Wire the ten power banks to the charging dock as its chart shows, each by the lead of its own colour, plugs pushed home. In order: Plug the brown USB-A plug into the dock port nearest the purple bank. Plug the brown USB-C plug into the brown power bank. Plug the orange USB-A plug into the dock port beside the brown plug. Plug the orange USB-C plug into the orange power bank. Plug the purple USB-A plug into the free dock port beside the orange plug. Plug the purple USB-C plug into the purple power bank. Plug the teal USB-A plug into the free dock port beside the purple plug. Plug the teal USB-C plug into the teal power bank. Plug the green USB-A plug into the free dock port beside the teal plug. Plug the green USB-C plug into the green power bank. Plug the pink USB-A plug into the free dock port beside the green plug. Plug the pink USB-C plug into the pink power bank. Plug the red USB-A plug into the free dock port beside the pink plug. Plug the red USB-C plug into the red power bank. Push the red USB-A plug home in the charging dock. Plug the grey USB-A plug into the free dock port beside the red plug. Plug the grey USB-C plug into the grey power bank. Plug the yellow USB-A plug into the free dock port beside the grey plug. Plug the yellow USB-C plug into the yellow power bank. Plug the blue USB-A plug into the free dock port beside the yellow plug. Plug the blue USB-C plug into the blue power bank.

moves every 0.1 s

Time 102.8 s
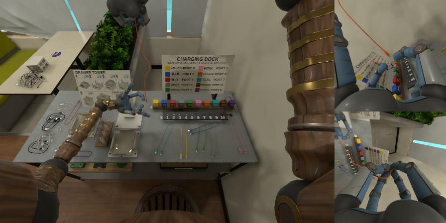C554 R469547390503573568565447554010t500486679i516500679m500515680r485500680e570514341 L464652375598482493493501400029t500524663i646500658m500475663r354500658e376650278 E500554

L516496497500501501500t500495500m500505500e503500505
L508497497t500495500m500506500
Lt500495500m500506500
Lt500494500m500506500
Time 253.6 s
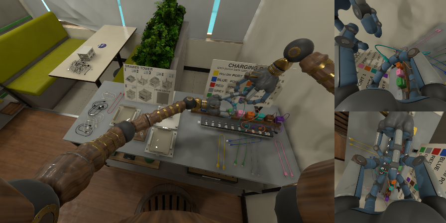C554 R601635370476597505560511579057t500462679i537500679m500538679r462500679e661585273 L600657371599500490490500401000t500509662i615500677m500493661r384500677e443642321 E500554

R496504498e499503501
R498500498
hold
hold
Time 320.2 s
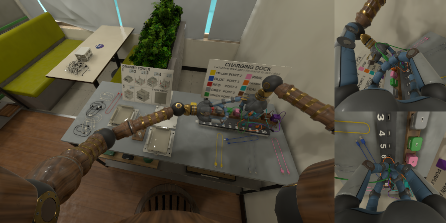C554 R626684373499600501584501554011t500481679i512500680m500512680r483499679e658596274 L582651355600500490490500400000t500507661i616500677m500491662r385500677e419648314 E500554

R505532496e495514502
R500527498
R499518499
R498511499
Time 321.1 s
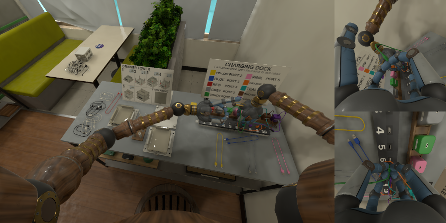C554 R627696372499600501584500554011t500481679i512500680m500512680r483499679e656602273 L582650355600500490490500400000t500507661i616500677m500491662r385500677e419648314 E500554

hold
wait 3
R498498499 L497499499
R496498500 L496499500
L496499499
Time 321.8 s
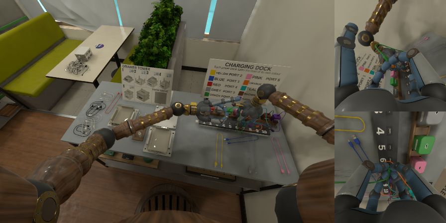C554 R626695372499600501584500554011t500481679i512500680m500512680r483499679e656602274 L582650355600500490490500400000t500507661i616500677m500491662r385500677e418648314 E500554

hold
hold
L499499499
R499499500t500505498i489500495m500491495r509501496
R496506503500500501500t500508496i485500492m500486492r513501493
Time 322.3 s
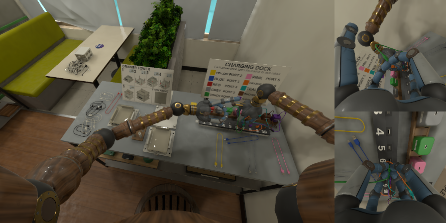C554 R626696373499600501584500554011t500481679i512500680m500512680r484500679e656602274 L581651355600500490490500400000t500507661i616500677m500491662r385500677e418648314 E500554

R493513506501500501500t500510495i482500490m500483490r516501491
R494515504i482500489
R497513501
R499508499
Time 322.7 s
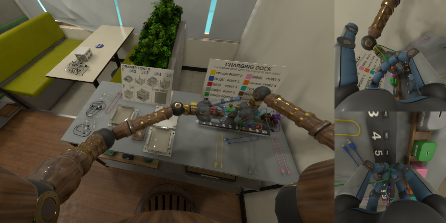C554 R625702375498600501584501554010t500482679i511500680m500511680r484500679e654606276 L581651355600500490490500400000t500507661i616500677m500491662r385500677e418648313 E500554

R499503498i482499489
hold
R499499499
R502499498e500497502
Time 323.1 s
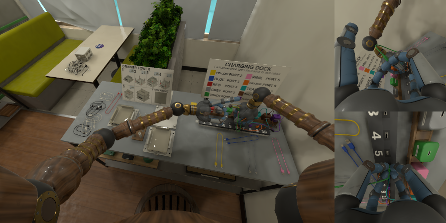C554 R625703375498600502584501554010t500482679i511500680m500511679r484500679e654607276 L581651355600500490490500400000t500507661i616500677m500491662r385500677e418648314 E500554

R504499496
R506499495
R505499495
R503498496
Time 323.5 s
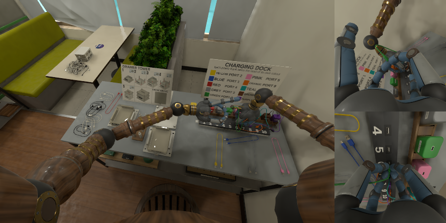C554 R627703373498600502584500554010t500482679i511500680m500511679r484500679e654606274 L581651355600500490490500400000t500507661i616500677m500491662r385500677e418648313 E500554

hold
R496499500
R494499501500500501500
R496499502496499506500
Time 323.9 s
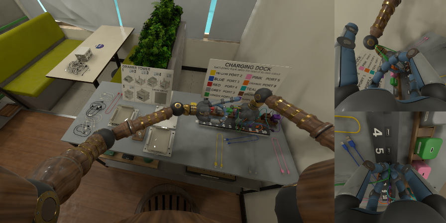C554 R626703373497600501584502554010t500482679i511500680m500511679r484500679e654607274 L581651355600500490490500400000t500507661i616500677m500491662r385500677e418648313 E500554

R500499502492499512500
R500500502494500510500
R499502501
R501501499
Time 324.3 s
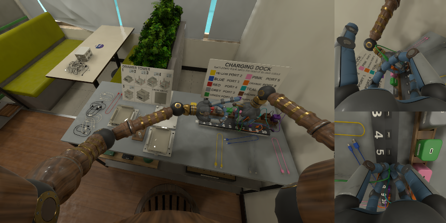C554 R626704374485599494583516554010t500482679i511500680m500511679r484500679e652608278 L581651355600500490490500400000t500507661i616500677m500491662r385500677e418648313 E500554

R502499499
R502499500500500498500
R500499500501500497500
R499499499504500496500
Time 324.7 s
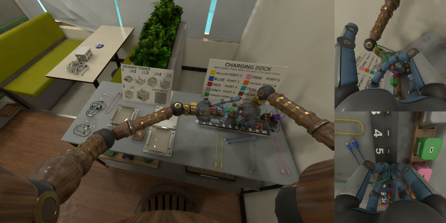C554 R627704374488599495583513554010t500482679i511500680m500511679r484499679e652608278 L581651355600500490490500400000t500507661i616500677m500491662r385500677e418648313 E500554

R498500497506500495500e504498493
R496500496505501494500
R495501496504501494500
R495501496504500495500
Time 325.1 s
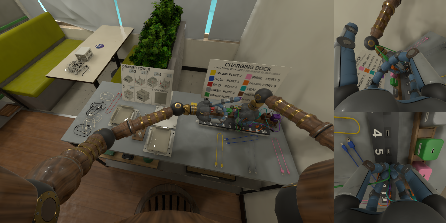C554 R626705374497600502584502554010t500482679i511500680m500511679r484499679e654607275 L581651355600500490490500400000t500507661i616500677m500491662r385500677e418648314 E500554

R496501496503500497500
R497501497502500499500
hold
hold
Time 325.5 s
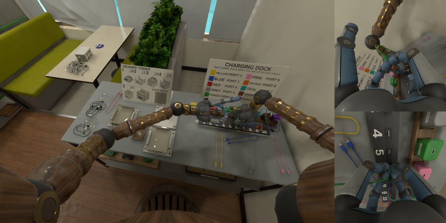C554 R626705373498600505584499554010t500482679i511500680m500511679r484499679e655607272 L581651356600500490490500400000t500507661i616500677m500491662r385500677e419648314 E500554

hold
hold
hold
hold
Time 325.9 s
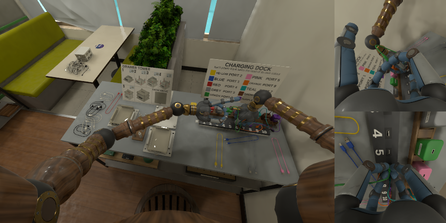C554 R626705373498600505584499554010t500482679i511500680m500511679r484499679e655607272 L581651356600500490490500400000t500507661i616500677m500491662r385500677e418648313 E500554

hold
R498501499498500500500
R499502500497500500500t500512493i479499487m500481488r518501489
R499505500t500513493i478499486m500480488r519501489
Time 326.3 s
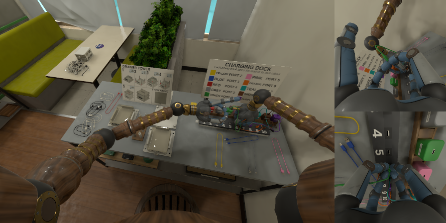C554 R626705374499600502584500554009t500482678i511500680m500511679r484499679e654607274 L581651356600500490490500400000t500507661i616500677m500491662r385500677e419648314 E500554

R498508499
R498509498
R499509498i478500486m500480487r520501488
R499510498
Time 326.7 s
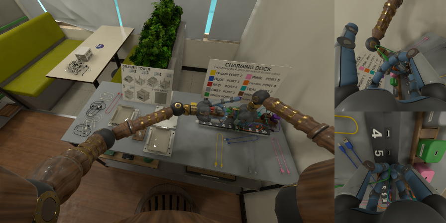C554 R626707374498600502584500554009t500483678i511501680m500511679r484499678e654608275 L582651356600500490490500400000t500507661i616500677m500491662r385500677e419648314 E500554

R499507499
hold
R498504499
R498500499
R498497499
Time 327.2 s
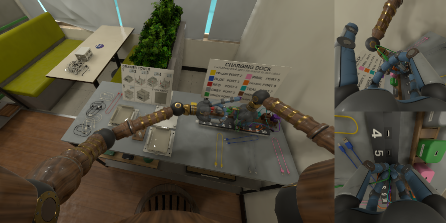C554 R626707374498600502584500554009t500482678i511501680m500511679r484499679e653608275 L581651356600500490490500400000t500507661i616500677m500491662r385500677e419648314 E500554

R499496498
R499496498
hold
R498496499
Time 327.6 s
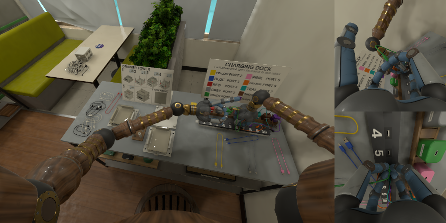C554 R625707373498600502584500554009t500482678i511501680m500511679r484499679e653608274 L581651355600500490490500400000t500507661i616500677m500491662r385500677e418648313 E500554

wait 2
R499496499t500512493
Rt500505496i490499492m500491492r510501493
Rt500491499i511499497m500512498r492501498
Rt500486500i526499501m500521499r480501500
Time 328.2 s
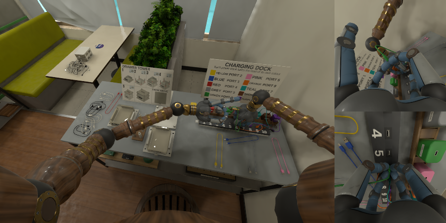C554 R625707373498600502584500554012t500481678i512501678m500513677r483499678e653608274 L581651355600500490490500400000t500507661i616500677m500491662r385500677e418648313 E500554

Rt500483500i525499500m500525501r477501501
Rt500486501i520500501m500519502r482500502 Li500500499m500518485
Rt500493501i508500500r493500501
Rm500504501
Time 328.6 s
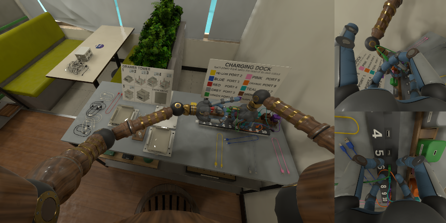C554 R626706373498600502584500554053t500463678i536500678m500535678r462500679e654608274 L581651355600500490490500400000t500507661i615500677m500491662r385500677e419648313 E500554

hold
R499498499
R499496499
R499490499e502493504
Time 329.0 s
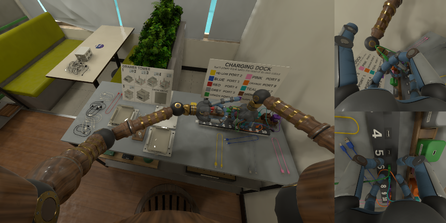C554 R625705373498600502584500554056t500462679i538500679m500538679r462500679e654608274 L581651355600500490490500400000t500507661i616500677m500491662r385500677e418648313 E500554

R499483498
R499473499
R499463499
R500453499e508477502 L499499499
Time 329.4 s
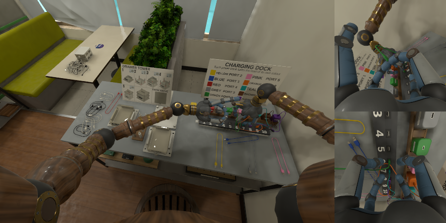C554 R625692373498600502584500554056t500462679i538500679m500538679r462500679e656602273 L581651355600500490490500400000t500507661i616500677m500491662r385500677e418648313 E500554

R502446499e509472502 L499499501
R503440499e509469501 L500501506
R504437498e508468502 L501503511
R505435498e507467502 L502504517
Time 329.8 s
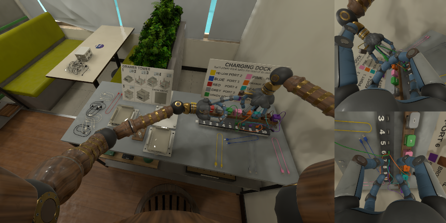C554 R627666373499600503584500554056t500462679i538500679m500538679r462500679e661589272 L582652359600500490490500400000t500507661i616500677m500491662r385500677e420648314 E500554

R505434499e506467502 L503505521
R504433499499500501500e504467505 L503506523
R503435499499501502500e503468504 L503506523
R495439500498502507500e500475508 L503506523
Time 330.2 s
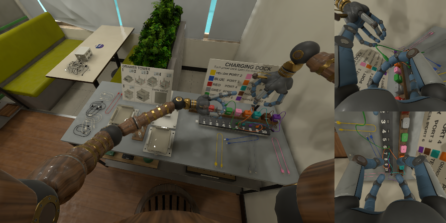C554 R629638373496600502585502553056t500462679i538500679m500538679r462500679e663574271 L584655370599500490490500401000t500507661i616500677m500491662r385500677e427646317 E500554

R485444501498503512500e498486510 L503505520
R469455503499500515500e497497511 L502504515
R454466503501494515500e495502516 L501502510
R442478503504486510500e494505518
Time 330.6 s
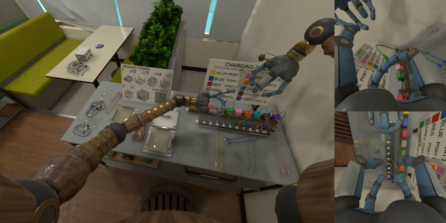C554 R613620374477597502580518558056t500462679i538500679m500538679r462500679e662570274 L585657376599500490490500401000t500507661i616500677m500491662r385500677e432644319 E500554

R437489503507480504500e492508522 L498498500
R442504502507480501500e491513522
R453517501506484499500e491514520
R469530500503490500500
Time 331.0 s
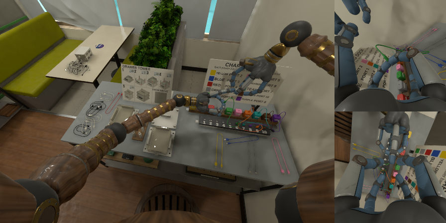C554 R591624376476597504561512578056t500462679i538500679m500538679r462500679e660573283 L585657376600500490490500400000t500507661i616500677m500491662r385500677e433644319 E500554

R482537500501496500500
R490531501 L500499499
R493521500
R495509498
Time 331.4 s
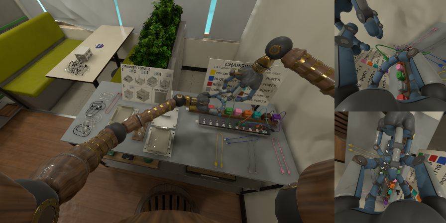C554 R587636376476597504560512579056t500462679i538500679m500538679r462500679e657582284 L585657376600500490490500400000t500507661i616500677m500491662r385500677e432644319 E500554

R497501498
hold
hold
hold
R498503499500500501500t500503500i497500500m500497500r503500500
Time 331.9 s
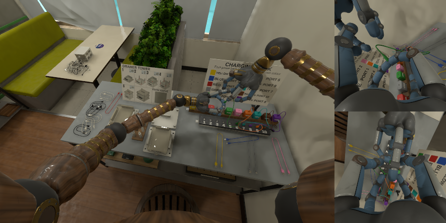C554 R587636376476597504560512579056t500462679i538500679m500538679r462500679e658582284 L585657376600500490490500400000t500507661i616500677m500491662r385500677e433644319 E500554

R497508499t500505500i495500500m500495500r505500500e499505500
R496514499500500501500t500505500m500495500r505500500e498507501
R495517499500500501500t500505500i495500500m500495500r505500500
R494519500501500502500t500505500i495500500m500495500r505500500
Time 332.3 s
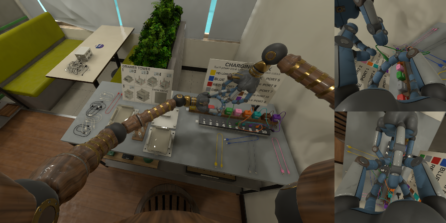C554 R586643376474596504560513579045t500468679i533500679m500533679r467500679e657586284 L585657376600500490490500400000t500507661i616500677m500491662r385500677e433644319 E500554

R495518500t500505500i495500500m500495500r505500500
R496515499500500501500t500505500i495500500m500495500r505500500
R496510499500500501500t500505500i495500500m500494500r505500500
R497505499t500505500i495500500m500494500r505500500
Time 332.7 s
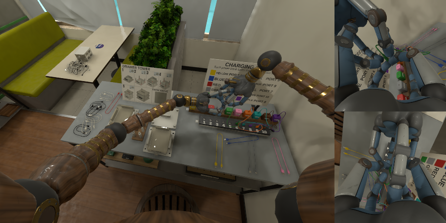C554 R584650377472596504560514579033t500474679i527500679m500527679r473500679e656591283 L585657376600500490490500400000t500507661i616500677m500491662r385500677e433644319 E500554

Rt500505500i495500500m500494500r506500500
Rt500505500i495500500m500494500r506500500
Rt500505500i494500500m500494500r506500500
Rt500506500i494500500m500494500r506500500
